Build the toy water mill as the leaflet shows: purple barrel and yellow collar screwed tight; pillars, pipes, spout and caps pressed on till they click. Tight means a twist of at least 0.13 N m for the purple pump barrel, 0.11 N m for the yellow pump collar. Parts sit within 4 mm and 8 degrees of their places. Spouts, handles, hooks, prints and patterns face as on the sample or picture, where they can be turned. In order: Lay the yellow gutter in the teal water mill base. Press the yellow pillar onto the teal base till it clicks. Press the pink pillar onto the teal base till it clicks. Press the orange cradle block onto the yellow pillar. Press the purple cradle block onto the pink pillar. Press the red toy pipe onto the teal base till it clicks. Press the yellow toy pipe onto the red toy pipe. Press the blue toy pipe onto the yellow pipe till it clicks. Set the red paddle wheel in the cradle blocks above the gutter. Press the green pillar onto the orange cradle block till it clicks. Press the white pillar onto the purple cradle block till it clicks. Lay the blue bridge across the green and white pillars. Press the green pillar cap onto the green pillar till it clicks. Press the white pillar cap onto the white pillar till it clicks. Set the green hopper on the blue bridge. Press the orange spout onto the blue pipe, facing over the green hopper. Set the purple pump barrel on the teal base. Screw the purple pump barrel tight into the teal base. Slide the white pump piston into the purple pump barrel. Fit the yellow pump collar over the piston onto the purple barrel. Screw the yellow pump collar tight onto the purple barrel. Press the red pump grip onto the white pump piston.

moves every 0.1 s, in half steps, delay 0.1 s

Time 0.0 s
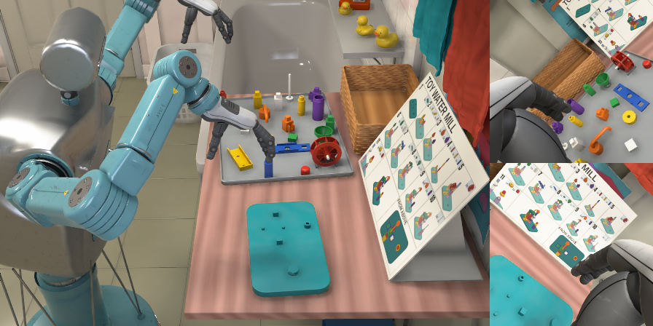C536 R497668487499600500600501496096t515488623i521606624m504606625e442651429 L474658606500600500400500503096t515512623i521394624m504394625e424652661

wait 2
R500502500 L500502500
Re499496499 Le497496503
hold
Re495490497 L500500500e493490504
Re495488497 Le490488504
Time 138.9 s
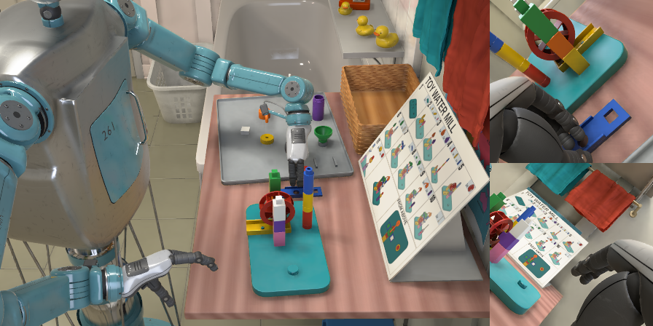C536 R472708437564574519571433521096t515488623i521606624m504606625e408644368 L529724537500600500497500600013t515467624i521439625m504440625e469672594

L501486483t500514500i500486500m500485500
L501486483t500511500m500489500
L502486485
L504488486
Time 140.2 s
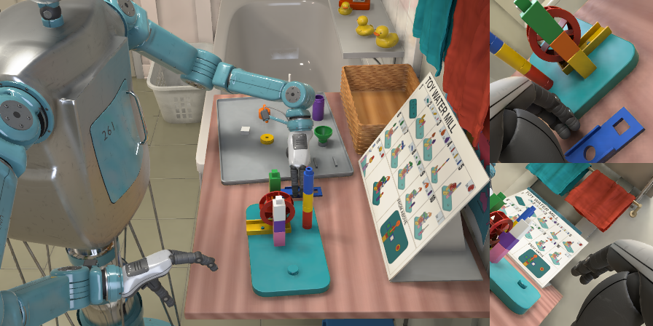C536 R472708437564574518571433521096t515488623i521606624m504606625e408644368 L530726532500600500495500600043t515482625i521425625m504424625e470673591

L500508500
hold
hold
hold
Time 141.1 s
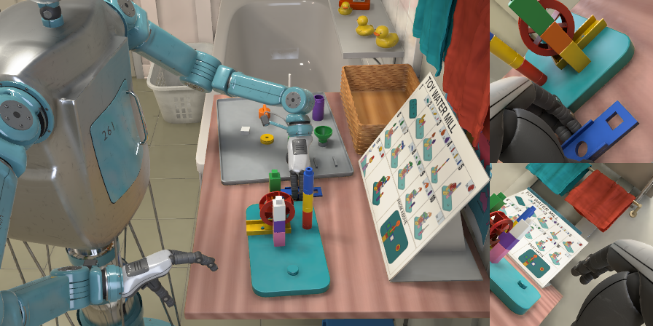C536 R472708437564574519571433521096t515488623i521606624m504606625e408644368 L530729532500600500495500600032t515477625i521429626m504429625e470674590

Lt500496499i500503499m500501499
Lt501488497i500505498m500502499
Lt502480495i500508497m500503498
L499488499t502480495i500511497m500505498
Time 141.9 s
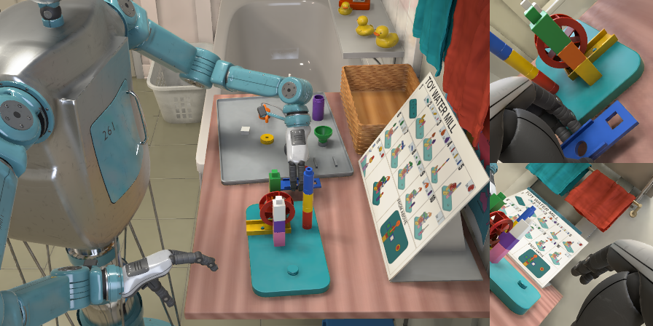C536 R472708437564574519571433521096t515488623i521606624m504606625e408644368 L528719531500600500490500599029t515474624i521431625m504430625e470673593

L452396476500454500500
L451406469499448501500
L455418465499446501500
L461432462500446503500
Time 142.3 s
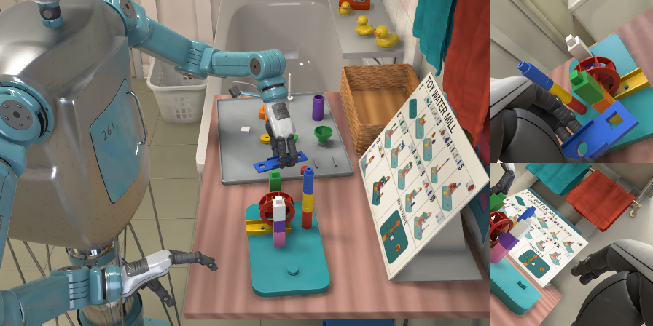C536 R472708437564574519571433521096t515488623i521606624m504606625e408644368 L518698526501600500458500591029t515475624i521431625m504430625e466670601

L468444459500446503500
L475454458499444501500e520524444
L483460457500444500500e525526429
L488470454500446500500
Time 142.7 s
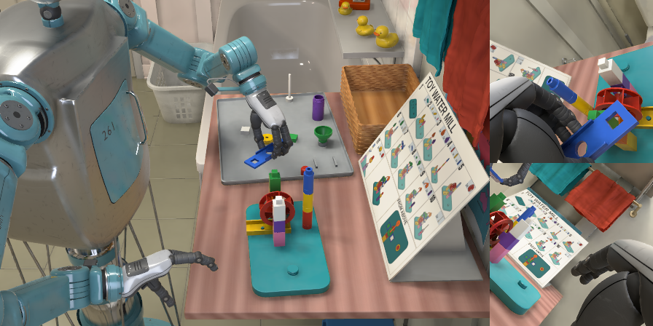C536 R472708437564574518571433521096t515488623i521606624m504606625e408644368 L512687518500600500426500567029t515475624i521431625m504430625e468673594

L496476450500446500500
L503486449499446501500
L509494447500446500500
L514506444500446500500
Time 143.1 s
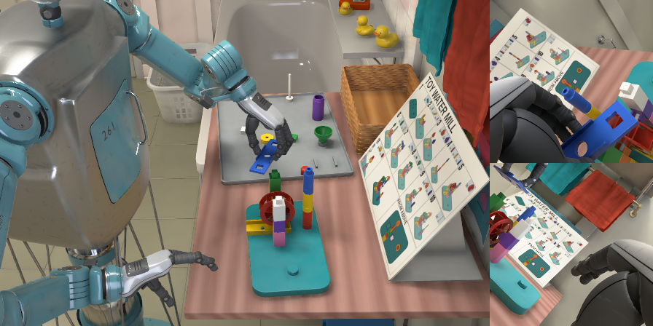C536 R472708437564574518571433521096t515488623i521606624m504606625e408644368 L512683507499600499406500533029t515475624i521431625m504430625e474677576

L520518442500446500500e527486425
L521530452500456500500e536468459
L517534468501470499500e525474480
L509528484500484500500e506492489
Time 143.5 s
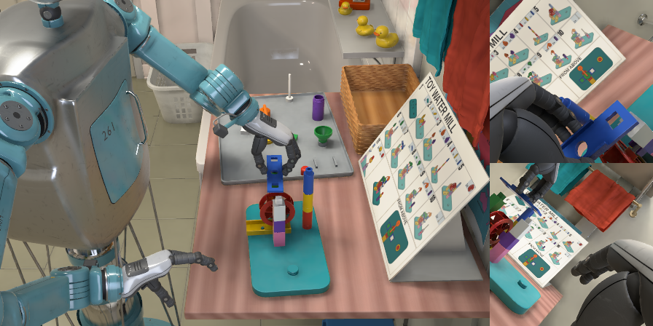C536 R472708437564574518571433521096t515488623i521606624m504606625e408643368 L516688496500600500400500497029t515475624i521431625m504430625e481673560

hold
hold
hold
L499504501499500499500
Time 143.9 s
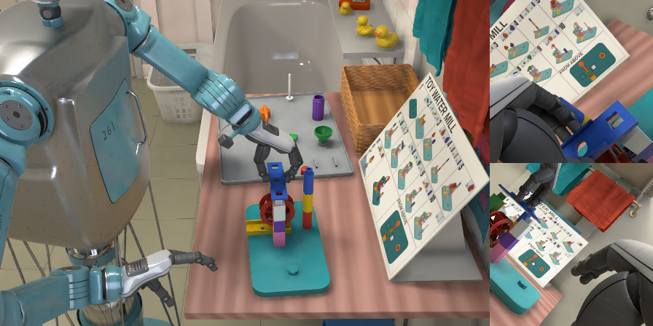C536 R472708437564574518571433521096t515488623i521606624m504606625e408643368 L516690495500600500400500494029t515475624i521431625m504430625e481673559

L499508501
L499510501
L500508500501500499500
L500506500
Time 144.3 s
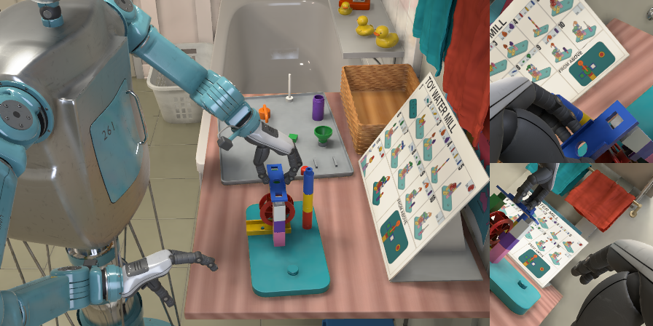C536 R472708437564574519571433521096t515488623i521606624m504606625e408643368 L516691495500600500400500494029t515475624i521431625m504430625e480674560

L499504499
L500504500
hold
L500500500
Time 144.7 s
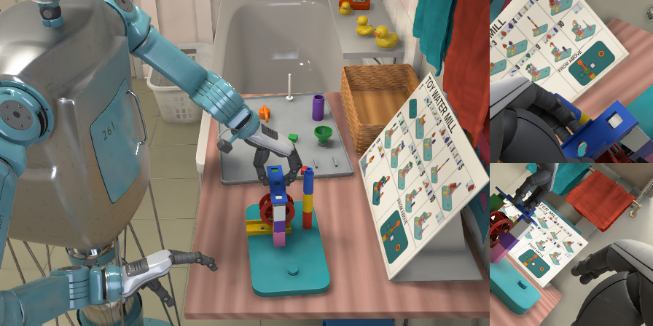C536 R472708437564574519571433521096t515488623i521606624m504606625e408643368 L516692495501600500400501494029t515475624i521431625m504430625e480674560

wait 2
L500504500
L500508500
L500512500
L500512500
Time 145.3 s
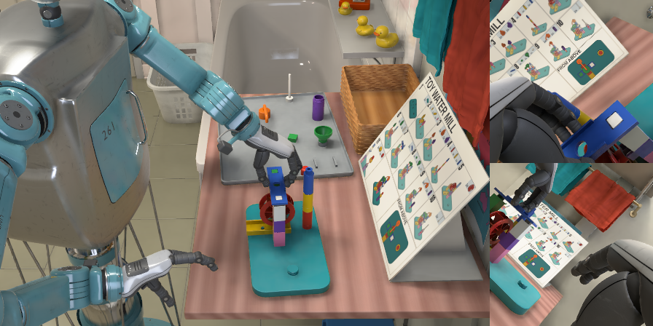C536 R472708437564574519571433521096t515488623i521606624m504606625e408643368 L516694495501600500400501494029t515475624i521431625m504430625e479675560

hold
hold
hold
Lt501491498i499506499m500503499
L500500500499500501500t500499500i500501500m500501500
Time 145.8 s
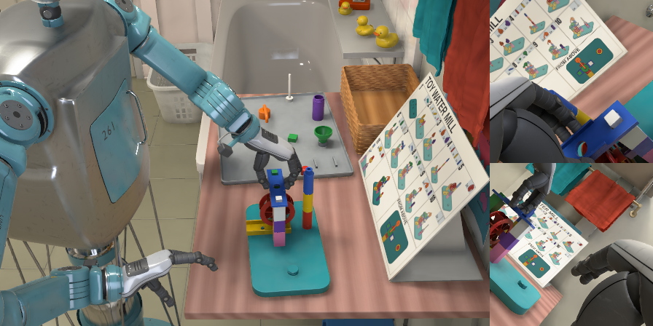C536 R472708437564574519571433521096t515488623i521606624m504606625e408643368 L516694495501600500400501494029t515475624i521431625m504430625e479675560

Lt500501500i500499500m500499500
L500498500500500500500t500501500i500498500m500498500
L500496500t500502500i500498500m500497500
L500492500t500502500i500497500m500497500
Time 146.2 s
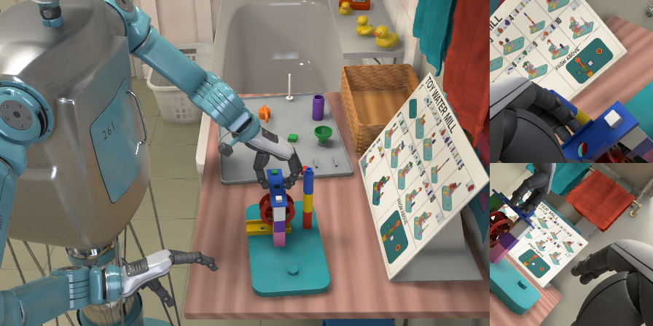C536 R472708437564574518571433521096t515488623i521606624m504606625e408643368 L516694495500600500400500494033t515477624i521429625m504428625e479675560

L501474507t500503500
L502458520500502500500
L509464561500506500500t500502500
L518482604500512500500
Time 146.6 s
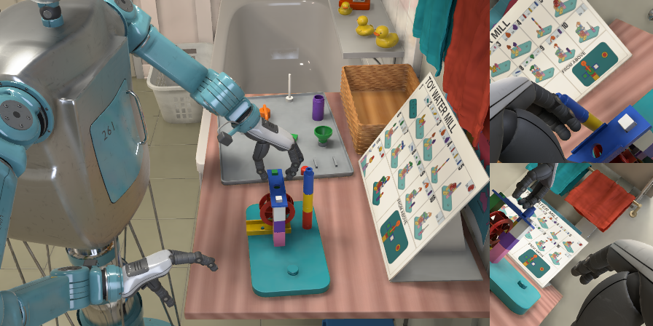C536 R472708437564574519571433521096t515488623i521606624m504606625e408643368 L516688498501600500400501496038t515479624i521426625m504426625e480673561

L523506630500514500500e474490636
L522524633500514500500e457484646
L521536629500514500500e441478641
L520542627501514501500e430466632
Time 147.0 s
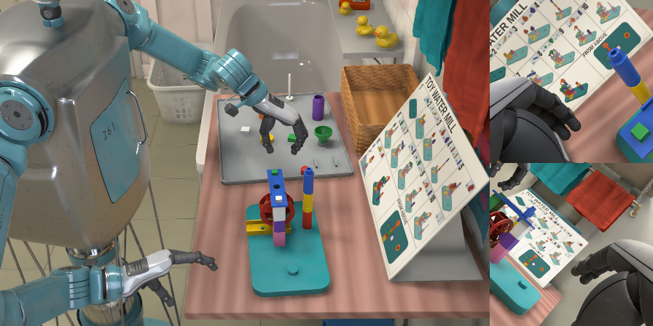C536 R472708437564574519571433521096t515488623i521606624m504606625e408644368 L522691528501600500400501507039t515480624i521426625m504426625e472670594

L521546629501512501500e427454622
L521550629500512500500
L521552626500514500500
L522552623500514500500
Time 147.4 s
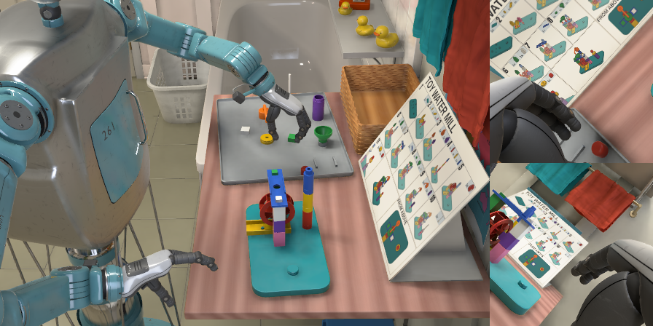C536 R472708437564574519571433521096t515488623i521606624m504606625e408644368 L525700552500600500401500515039t515480624i521426625m504426625e460662612

L522554623500512500500
L520556621499512499500
L518552610499512499500
L516544596500510500500
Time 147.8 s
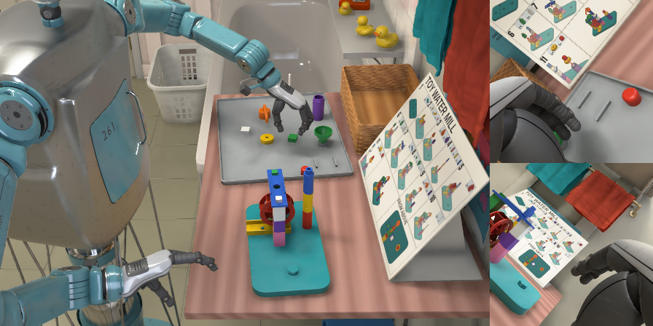C536 R472708437564574519571433521096t515488623i521606624m504606625e408644368 L529712578500600500403500525039t515480624i521426625m504426625e449649625

L513534572500508500500
L509524549
L504514526501502499500
hold
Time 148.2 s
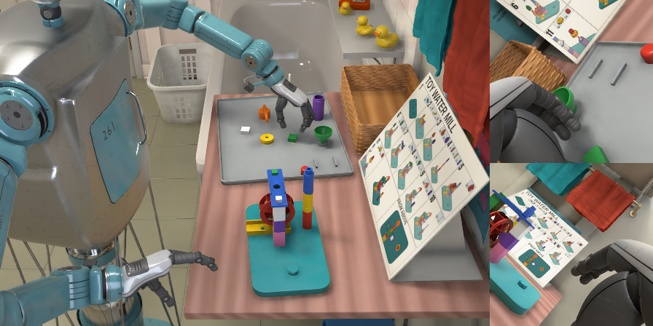C536 R472708437564574519571433521096t515488623i521606624m504606625e408644368 L532718591500600499404500529039t515480624i521426625m504426625e448644628

hold
hold
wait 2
L500500497
hold
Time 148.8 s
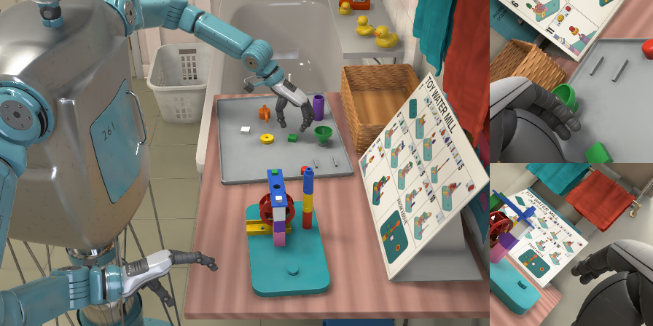C536 R472708437564574518571433521096t515488623i521606624m504606625e408644368 L532719592500600500404500530039t515480624i521426625m504426625e448644628

hold
hold
L500520500t500499500i500501500
L500540500t500493499i500504499m500502500
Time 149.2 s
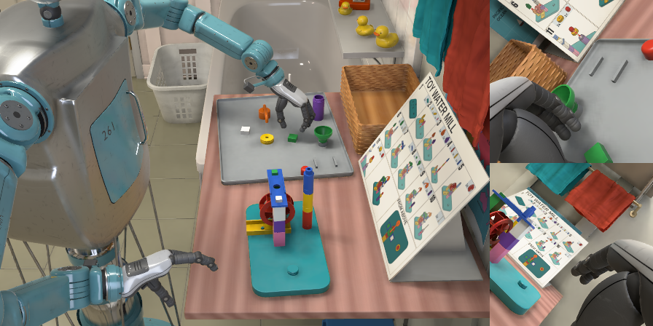C536 R472708437564574519571433521096t515488623i521606624m504606625e408644368 L532719591500600500404500530039t515480624i521426625m504426625e448644628

L499544499t500498500i500502500
L500536500t500496500i500503500
L499520501t501490498i500507499m500503499
L500508500t500499500i500501500m500501500
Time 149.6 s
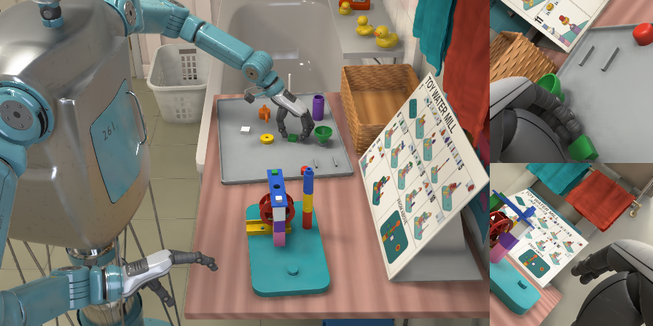C536 R472708437564574519571433521096t515488623i521606624m504606625e408644368 L532727591500600500404500530029t515474624i521431625m504428625e448650625

Lt500503500i500498500
L500500500t499507501i500496501
Lt500504501
hold
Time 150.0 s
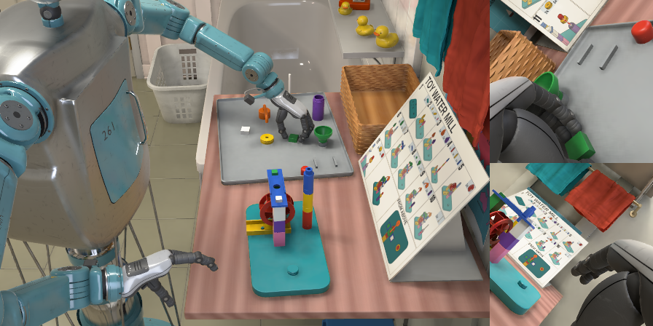C536 R472708437564574518571433521096t515488623i521606624m504606625e408644368 L532728591500600500404500530034t515478625i521429626m504429625e448650625

hold
hold
L500498503
hold
L500500500
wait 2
Lt500494500i500506500m500504501
hold
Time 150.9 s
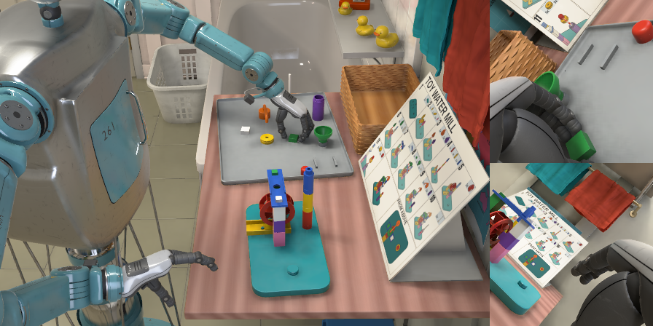C536 R472708437564574519571433521096t515488623i521606624m504606625e408644368 L532727592500600500404500530034t515478625i521429626m504429625e448650625

Lt500494500i500506500m500505500
Lt500495500i500506500m500506500
Lt500495500i500506500m500506500
Lt500499499i500502499m500501499
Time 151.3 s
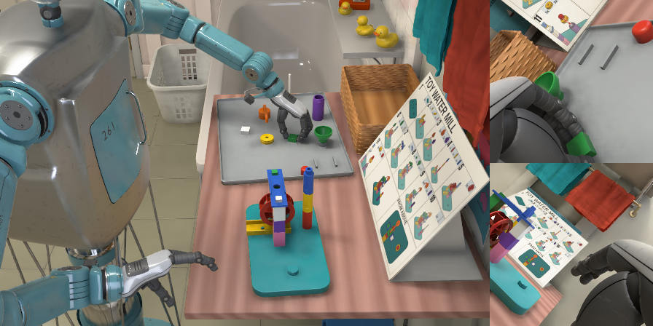C536 R472708437564574519571433521096t515488623i521606624m504606625e408644368 L532727592500600500404500530023t515472625i521435626m504434626e448650625

Lt501491497i500505498m500502498
Lt501484495i499509497m500503498
Lt502480494i499512496m500506498
hold
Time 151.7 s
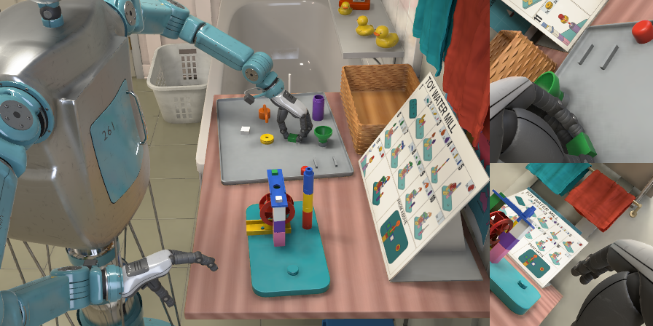C536 R472708437564574519571433521096t515488623i521606624m504606625e408644368 L532727592500600500404500530021t515471624i521436626m504435625e448650625

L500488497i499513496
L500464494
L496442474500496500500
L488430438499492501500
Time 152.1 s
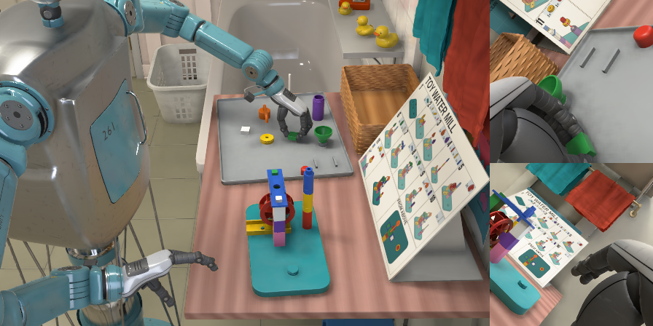C536 R472708437564574518571433521096t515488623i521606624m504606625e408644368 L532724591500600500404500530020t515471624i521437625m504436625e448648626

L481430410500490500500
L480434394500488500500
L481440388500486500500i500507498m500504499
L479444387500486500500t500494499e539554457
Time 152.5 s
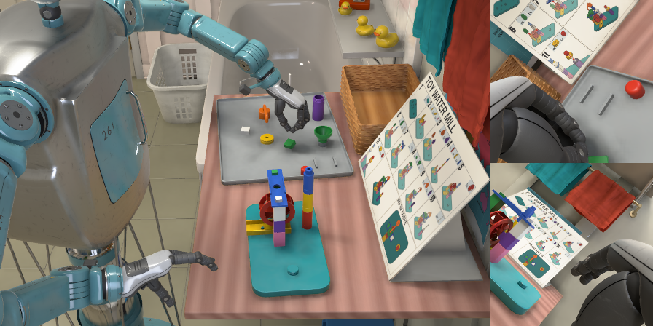C536 R472708437564574518571433521096t515488623i521606624m504606625e408644368 L528710574500600500403500523000t517457620i520446623m504440624e449649625

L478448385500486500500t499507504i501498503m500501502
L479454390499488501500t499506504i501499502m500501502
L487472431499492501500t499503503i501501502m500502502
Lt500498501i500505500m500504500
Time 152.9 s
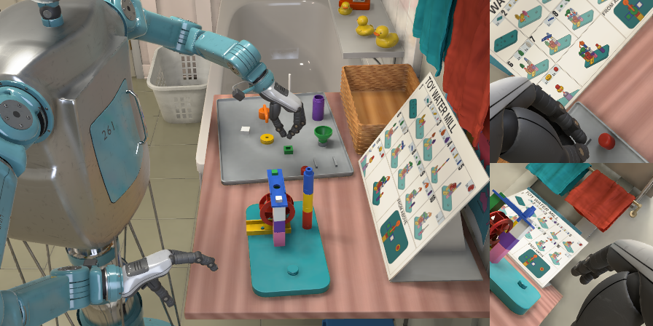C536 R472708437564574518571433521096t515488623i521606624m504606625e408643368 L524699550500600499401500513003t515461623i521445625m504442625e458661614

Lt500495500m500505500
L499500501500500500500t500501500i500500499m500500499
Lt500508500i500491500m500493500
Lt500514500i500483501m500487500
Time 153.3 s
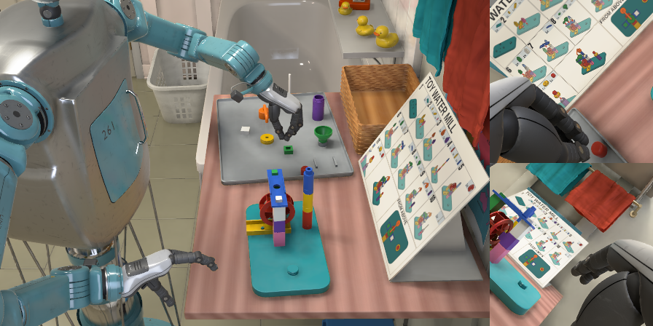C536 R472708437564574518571433521096t515488623i521606624m504606625e408643368 L523697548500600499401500511000t515460625i521448626m504446625e460663612

Lt500517499i500482500m500484500
Lt500512500
Lm500494500
hold
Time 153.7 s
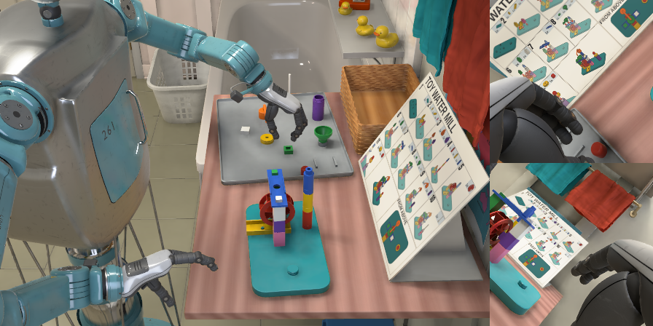C536 R472708437564574518571433521096t515488623i521606624m504606625e408643368 L523697547500600499401500511033t515477624i521429625m504429625e460663612

Lt500501500
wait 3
Li500499500
Lt500506501i499492502m500507497
Lt500518502i497481502m501518483
Lt500528500i495473499m502527464
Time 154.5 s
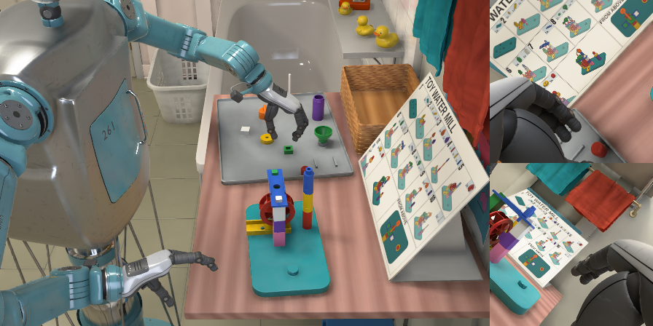C536 R472708437564574518571433521096t515488623i521606624m504606625e408643368 L523697547500600499401500511037t515479625i521426626m504430624e460663612

Lt500527497i495476496m502520456
hold
Lt500508498m501502488
Lm500500495
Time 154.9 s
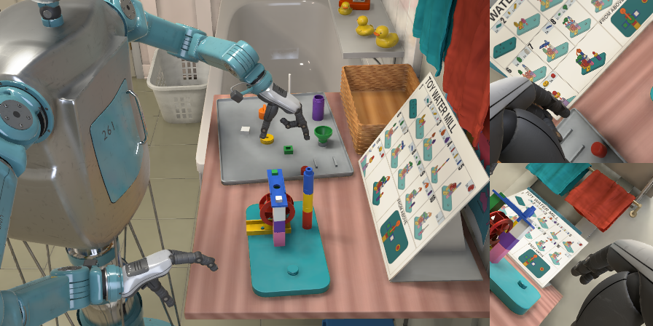C536 R472708437564574519571433521096t515488623i521606624m504606625e408643368 L523697547500600499401500511067t515509624i516397624m506457579e460663612

Li500499500
L501502504503500500500t500492501i500511502
L505504517514496498500t500489501i500517502
L508514533527492497500t500488501i500517501
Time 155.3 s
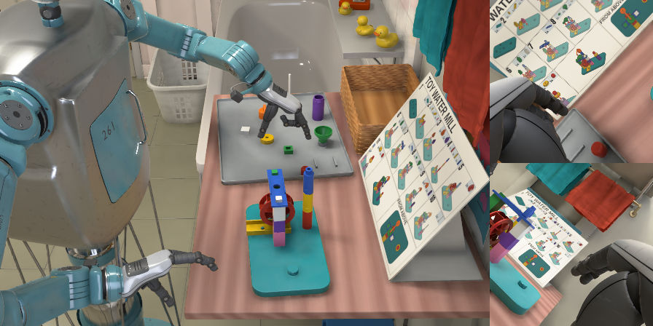C536 R472708437564574519571433521096t515488623i521606624m504606625e408643368 L524698548500600501401500511064t515508624i515401625m506457574e461663611

L510532547537490496500t500488500i500513500
L511548557544488498500t500488500i500512500
L512560562547488498500t500488500i500513500
L511566560544488498500t500488500i500511500
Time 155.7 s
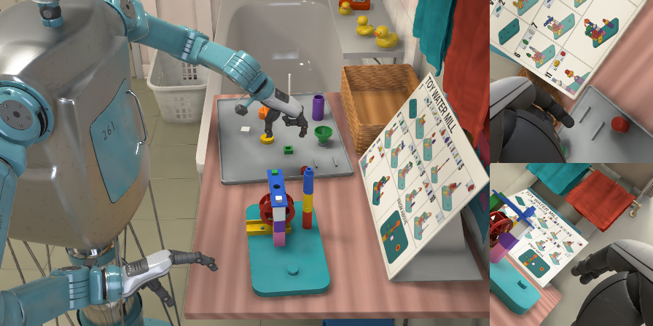C536 R472708437564574518571433521096t515488623i521606624m504606625e408643368 L525704558501597525400500504042t515494624i515417625m506457574e462664609

L509564551540490499500t500489500i500505500
L508556541533492500500t500495500i499500500
L505544530524494500500t500498499i500506499
L505530520516496499500t500499500i500502500
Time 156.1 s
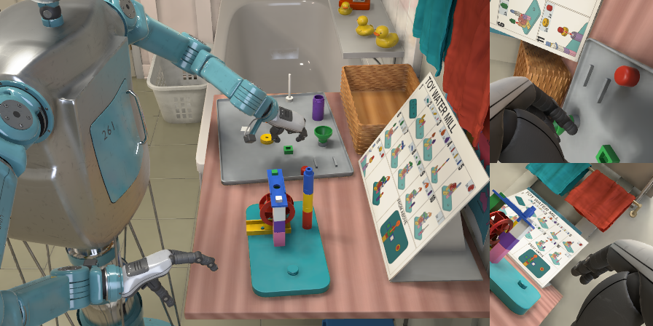C536 R472708437564574518571433521096t515488623i521606624m504606625e408643368 L528717571498585553400500496025t515482624i515426625m506457574e462669604

L502514509
L500504503503500500500t501491499i501507499m500500498
Lt500497500i500499500m500499500
hold
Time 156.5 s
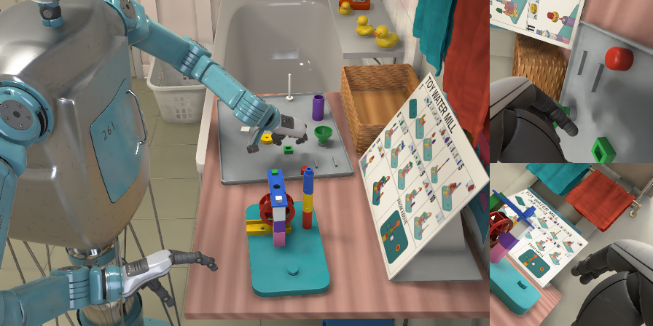C536 R472708437564574518571433521096t515488623i521606624m504606625e408643368 L528720573498582557400501495021t515480624i516430625m506457574e462670603

hold
L501508504m500500501
L502520509497500500500
L499528511
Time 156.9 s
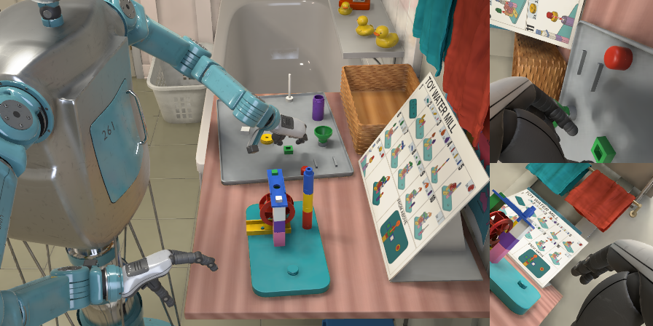C536 R472708437564574518571433521096t515488623i521606624m504606625e408643368 L528721574498582557400501495021t515478624i515428625m506456574e462670604

L499530511
L500526508
L500522508
L500514506
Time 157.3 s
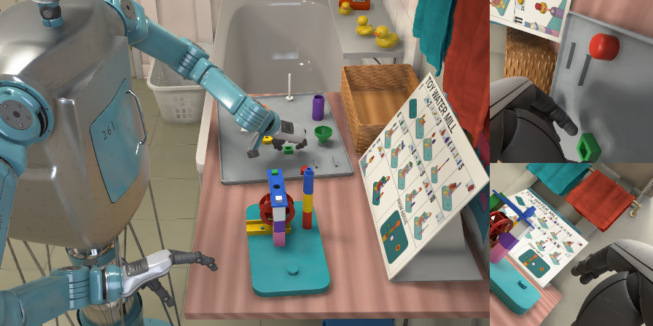C536 R472708437564574519571433521096t515488623i521606624m504606625e408643368 L528726576497582557400500495021t515478624i515428625m506456574e461671604

hold
hold
Lt501496500i500503500
Li500504500
Lt501495500
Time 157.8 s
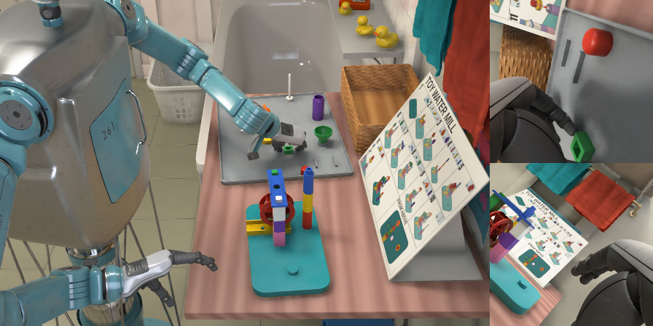C536 R472708437564574519571433521096t515488623i521606624m504606625e408643368 L528728576498582556400500495019t515477624i515429625m506456574e460671604

Lt500496500i499504500
Lt500496500i499504500
Lt501496500i500504500
Lt501496500i501505500
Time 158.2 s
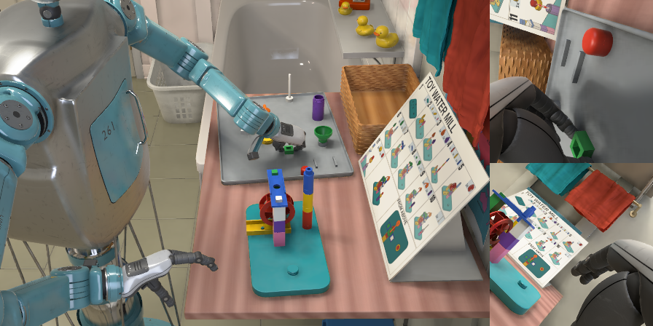C536 R472708437564574519571433521096t515488623i521606624m504606625e408643368 L528728576498582556400500495013t514473624i515434625m506456574e460671604

Lt501495500i501505500
Lt501496499i501504499
Lt501491497i501510497m500500497
Lt502485495i502515495
Lt501488497i501512497m500500497
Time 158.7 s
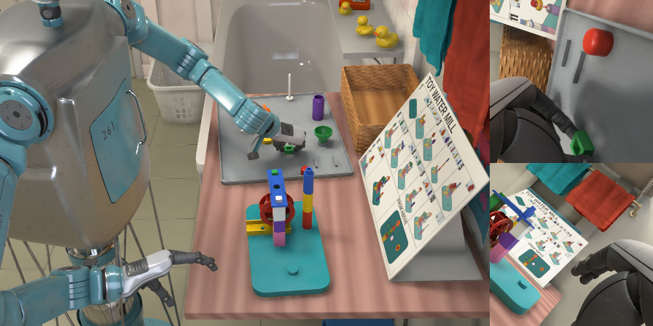C536 R472708437564574519571433521096t515488623i521606624m504606625e408643368 L528728576498582556400501495010t515471624i515436625m506456574e460671604

Lt501494498i501507498m500500497
Lt501495499i501506498m500500497
L500494500m500500497
L500476500494498500500m500500497e503484516
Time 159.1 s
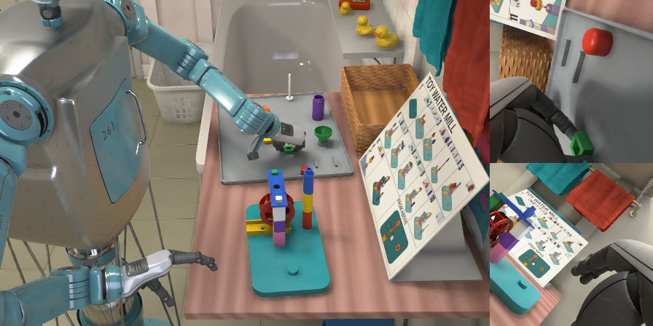C536 R472708437564574519571433521096t515488623i521606624m504606625e408643368 L528728576498582556400500495010t515471624i515436625m506456569e460671604

L501462501483496499500m500500497
L501466504466492498500
L501478507453488496500i501505499m500500497
L500488508446486494500
